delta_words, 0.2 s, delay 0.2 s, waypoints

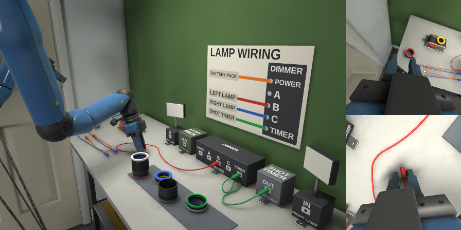R -140 425 933, 24 97 -3, -13 0 -99, 24. L -566 172 1233, 53 70 48, 68 0 -74, 30. Base. Camera 448, -1 29 96, 100 2 0

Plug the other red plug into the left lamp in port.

R right 1 down 7 L down 1 tipaway 0 B500500500
